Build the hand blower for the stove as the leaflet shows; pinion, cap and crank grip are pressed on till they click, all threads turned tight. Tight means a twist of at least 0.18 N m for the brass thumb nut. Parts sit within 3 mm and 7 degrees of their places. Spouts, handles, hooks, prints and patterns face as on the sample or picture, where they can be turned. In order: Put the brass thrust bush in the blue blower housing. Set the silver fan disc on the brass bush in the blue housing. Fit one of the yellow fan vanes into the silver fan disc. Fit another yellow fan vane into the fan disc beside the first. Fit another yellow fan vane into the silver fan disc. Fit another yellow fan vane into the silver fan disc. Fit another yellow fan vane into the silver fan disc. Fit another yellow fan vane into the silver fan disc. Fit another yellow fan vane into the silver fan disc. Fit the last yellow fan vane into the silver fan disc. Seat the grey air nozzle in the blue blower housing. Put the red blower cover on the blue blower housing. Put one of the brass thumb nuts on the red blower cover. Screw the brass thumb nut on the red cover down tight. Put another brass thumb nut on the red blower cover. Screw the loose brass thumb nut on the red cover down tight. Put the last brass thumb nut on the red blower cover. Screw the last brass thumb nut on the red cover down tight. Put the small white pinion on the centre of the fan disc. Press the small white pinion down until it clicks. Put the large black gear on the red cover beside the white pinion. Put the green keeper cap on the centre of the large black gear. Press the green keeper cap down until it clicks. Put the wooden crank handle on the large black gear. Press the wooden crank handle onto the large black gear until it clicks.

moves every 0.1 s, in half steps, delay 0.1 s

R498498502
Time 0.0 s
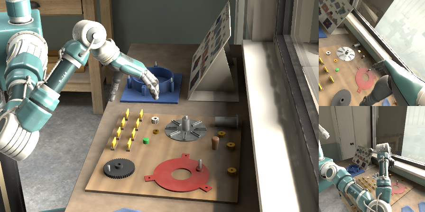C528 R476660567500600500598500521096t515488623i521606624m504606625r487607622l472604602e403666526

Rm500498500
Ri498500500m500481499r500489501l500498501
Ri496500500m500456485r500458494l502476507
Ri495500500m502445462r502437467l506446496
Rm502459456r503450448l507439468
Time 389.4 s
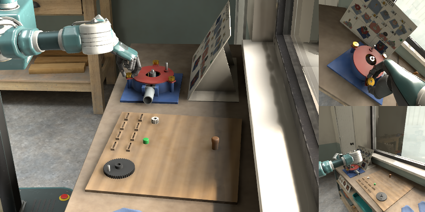C528 R466707705500600501599501485015t509531624i524560625m506563625r490543556l478542551e446639625

R498498500496608502500t513520494e511494595
R498498504498608502500e502460594
R498498506498606500500t516520494i497489496m500494498e494444590
R501498508498590500500e493464566
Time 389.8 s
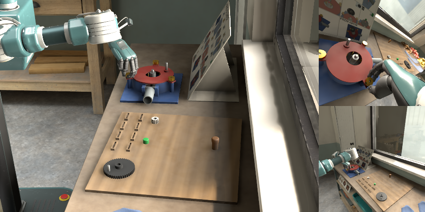C528 R465707703500600500561500421011t506533623i524561625m505557624r490543556l478542551e449637643

R505496508500568500500t510518495i498488497m500493498e502510536
R506496506502540500500e503522508
hold
Rt512516495m500491496
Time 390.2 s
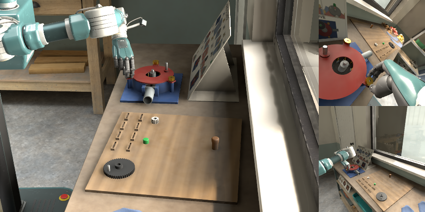C528 R465706704500600500525500403010t505535622i525562626m506558625r490543556l478542551e448636652

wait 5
Rt507509498i498493498m500495498
Rt501501500i500499500m500499500
Rt500499500i500501500m500501500
Rt501498500i500502500m500501500
Rt501498500i500502500m500502500
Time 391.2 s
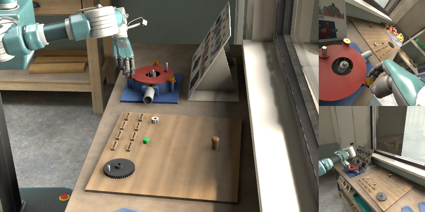C528 R465706704500600500524500403012t503534623i525562627m505559625r490543556l478542551e449636652

Rt501498500i500502500
Rt505492501i499507499m501508499r500499502l500499502
Rt508489501i499509499m501513499r500498506l500499503
Rt508491501i499507499m501513499r500499505l501497504
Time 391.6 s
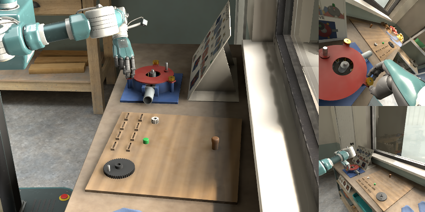C528 R465706704500600500524500403020t505530623i525566626m505563625r490542556l478541552e449636652

R498500502500500500500t506496501m501506500r500499503l501499505
Rm500500501r500500502
Ri500499500r500500502l500500503
Rt501500500m500498500r500500502
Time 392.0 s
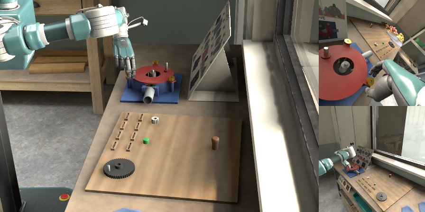C528 R466706704500600500524500403037t514521624i524573625m507574625r490541562l479539557e449636652

Rm500499500r500500502l500500502
Rr500500502
Rr500500502
R500496500
R500490500r500499501
R500482496500498500500t500501500i500499500m500499500
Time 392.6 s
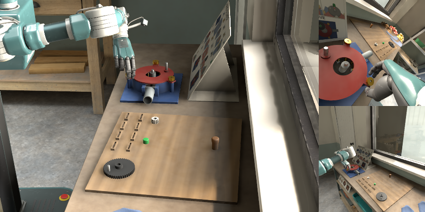C528 R466706704500600500524500403036t515522624i524572625m506573625r490541565l478539560e448636652

R501476490500494500500e495468492
R506474476500486500500e489446483
R515476457500478498500e484434465
R523482433500466500500e484448437
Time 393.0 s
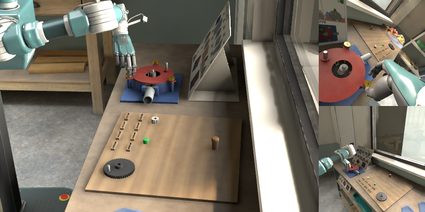C528 R467702702500600500529500404034t515522624i524571625m506572625r490540566l478539560e447629650

R530492414500456500500e482464407
R533502400500450498500e480482388
R535510394500448498500e475502372
R535512394500446498500
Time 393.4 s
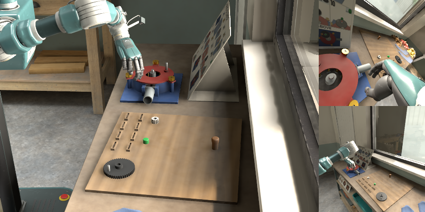C528 R473700686500600500555500416034t515522624i524571625m506572625r490540566l478539560e443621632

R535516396500446498500
R535518396498446498500
R535520396498446498500e434518383
R535522398498448498500
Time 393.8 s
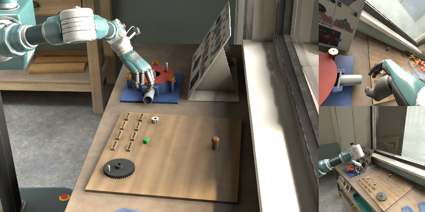C528 R480704664501600500582500443034t515522624i524571625m506572625r490540566l478539560e434624605

R535524402500448498500e421548390
R530528412500454498500e428554409
R525526426500462498500e440546434
R518520449498472498500e459532459
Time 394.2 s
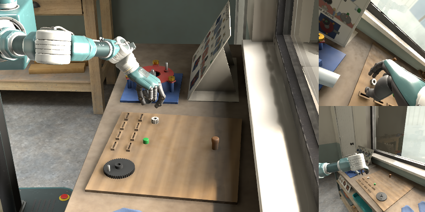C528 R487709643501600500597499475034t515522624i524571625m506572625r490540566l478539560e419631584

R510516469498484500500e476524476
R505512484500492500500e489514489
hold
hold
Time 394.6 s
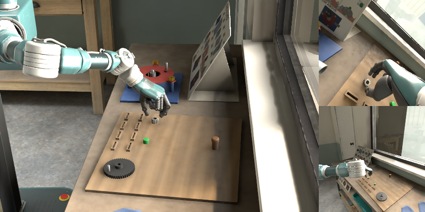C528 R490713635501600500599499489034t515522624i524571625m506572625r490540566l478539560e414636578

hold
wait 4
R498506502
R498512502498500500500
R498520502
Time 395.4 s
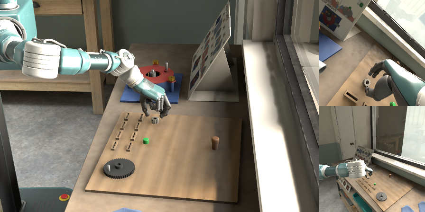C528 R490713635501600500599499490034t515522624i524571625m506572625r490540566l478539560e414636578

R498522502498502500500t500502500i500497500m500497500
R498520502t500504500i500495500m500495500
R498512502t500504500i500495500m500495500
Rt500504500i500495500m500495500
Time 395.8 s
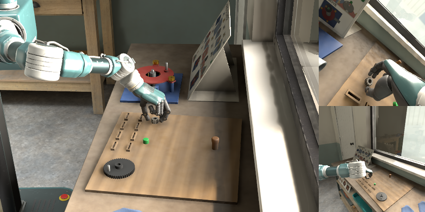C528 R490718635501600499599499489030t515524624i524568625m506569625r490540566l478539560e415638579

Rt500504500i500495500m500495500
Rt500504500i500495500m500495500
Rt500504500i500495500m500495500
Rt500502500m500495500
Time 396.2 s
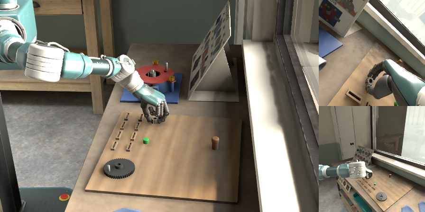C528 R490718635501600499599499489019t515529624i524562625m506563625r490540566l478539560e415638579

Rt500499500i499500500m500497500
Rt501507498i499497499m500498499r500500499l501500499
Rt502515496i499494498m500496497r500500497l501500497
hold
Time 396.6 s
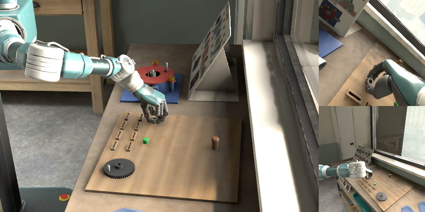C528 R490718635501600499599499489017t515528625i524561626m506560626r490540566l479539560e415638579

Ri499493498m500494498r500500497l501500497
Rt501512497r500500497l501500498
Rm499494498l500500498
Rm499494497r500500497l500500498
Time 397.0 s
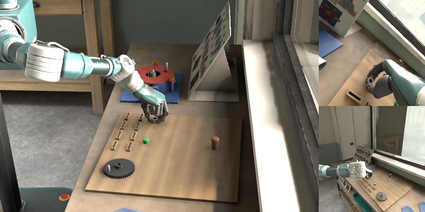C528 R490718635501600499599499489015t515531624i524560626m507560626r490540562l479539556e415638579

hold
R498494504t501513496r500501497l500501498
R497486508i499493498l500501498
R499476520r500501498l500501498
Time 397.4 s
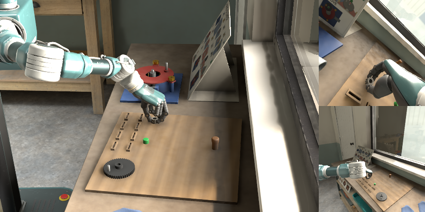C528 R490718635501600499599499489015t515531624i524560626m506560625r490540559l479540554e415638579

R498470536r500501498l500501498
R496466558e528478528
R497462576e539470541
R498460594t502513496r499502499
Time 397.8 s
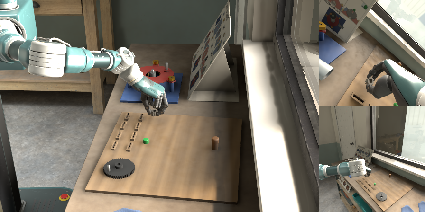C528 R490713641501600499599499489014t514531624i524560626m506560625r490541556l478541551e418635582

R497462604
R495466608
R495466608e551476572
R494470610e549476578
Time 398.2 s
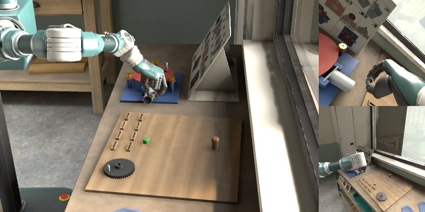C528 R490705661501600499599499489014t514531624i524560626m506560625r490543556l478541551e429630594

R496474612e548480588
R496480612e544488589
R496482610502500500500i498492497e538492589
R495488606e534500591
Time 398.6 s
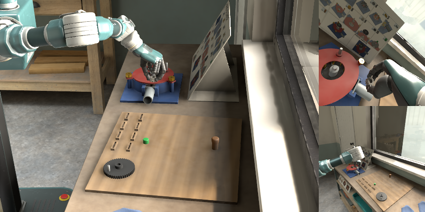C528 R489700684501600499599498489014t514531624i524560626m506560625r490543556l478541551e439626612

R495492600e528502586
R496500584e521504574
R498504564
R497506538t502515496
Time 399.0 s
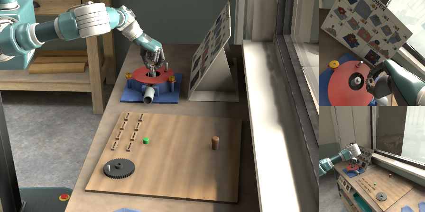C528 R489698704501600500599499489014t514531624i524560625m506560625r490543556l478541551e444626629

R497506520m500493497
R497504508i498492497
hold
Rt503516495i498491497
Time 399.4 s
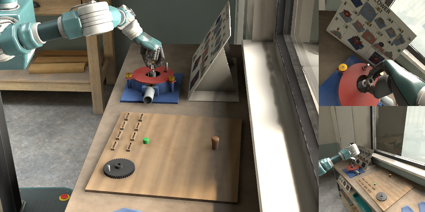C528 R489700709501600500599499488014t514531624i524560625m506560625r490543556l478541551e446627634

hold
Rt503517495
hold
hold
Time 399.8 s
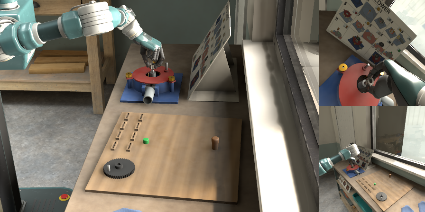C528 R489700709501600500599499489014t515531624i524560625m506560625r490543556l478541551e446627634

hold
R500502502500500502500
R500504502
R500506502
R498508502
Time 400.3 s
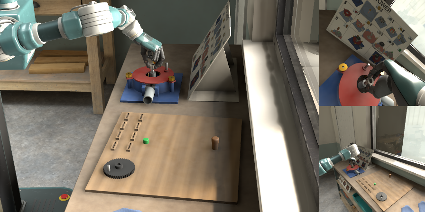C528 R489700709500600500599500489014t515531624i524560625m506560625r490543556l478541551e446627634

R498508502
R498508502
R498508502
R498508502
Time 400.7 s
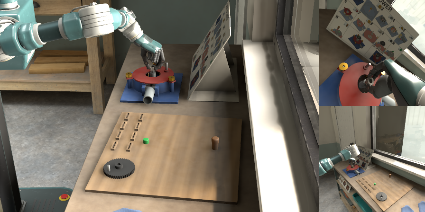C528 R489702709500600500599500489014t515531624i524560625m506560625r490543556l478541551e446628634

hold
hold
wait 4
R498502502t501517495
R498506502
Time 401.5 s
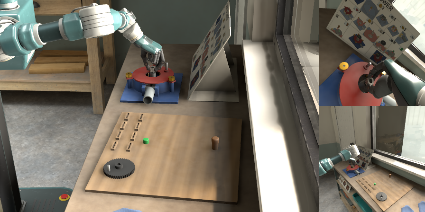C528 R489703709500600500599500489014t515531624i524560625m506560625r490543556l478541551e446629634

R498508502
R498508502t501513497i499493498m500494498
Rt501504499i500498499m500498499
Rt501500500i500501500m500501500
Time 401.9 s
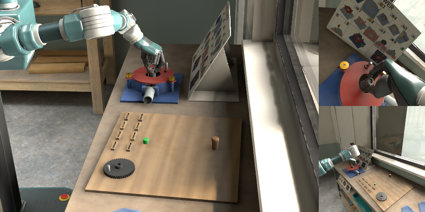C528 R489704709501600500599499489015t514531624i524560625m506560625r490543556l478541551e447630634

Rt500499500i500502500
Rt500499500i500502500m500502500
Rt500498500i500502500m500502500
Rt500495500i500506500m500507500r500499501l500499501
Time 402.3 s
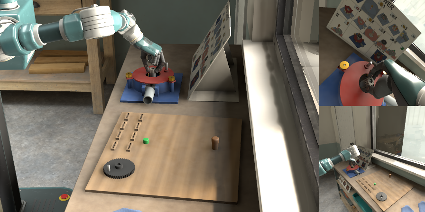C528 R489704709500600500599500489019t514529625i524563625m506562625r490543556l478541551e447630634

Rt501493500i500508500m500508500r500499502l501498503
Rt501496500i500506500r500498506l501498505
Rr500499504
hold
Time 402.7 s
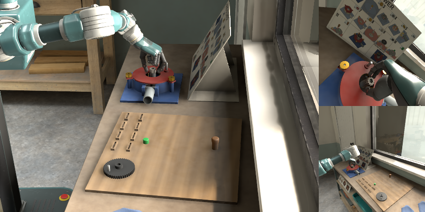C528 R489705709500600500599500489032t515523625i524570625m506570625r490541560l479539555e447630634

Rr500500502l500500502
Rl501499502
Rr500500502l500500502
Rr500500502l501500502
Rr500500502
Rr500500502l500500501
Rr500500502
R500492502
